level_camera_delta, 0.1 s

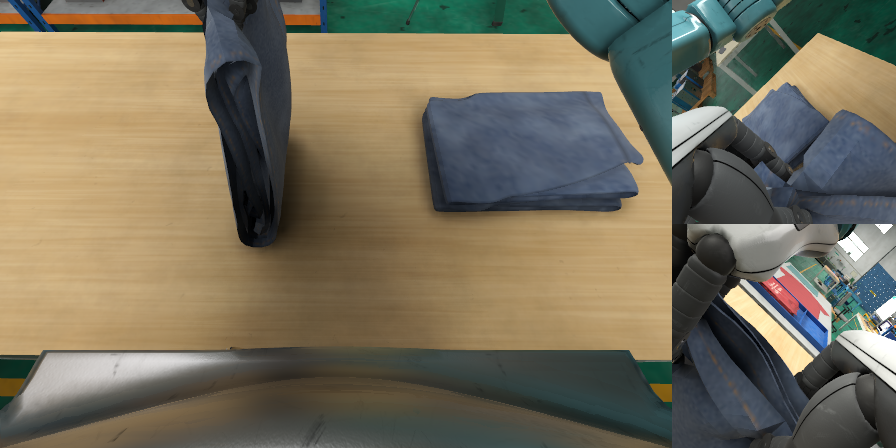R -109 159 416, -21 98 -1, -98 -21 -2, 8, tips 17 24 124, 21 47 125, 7 46 125. L -107 160 309, 3 100 0, -100 3 -2, 10, tips 14 -30 124, 20 -55 126, 3 -55 126. Base. Head 0 63. Camera 470, 0 89 45, 100 0 0

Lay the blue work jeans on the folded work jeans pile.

R500499500500500500492t502530491i498482491m498491495 L500498500500500500490t505468487i500520491m502511495 B510439501
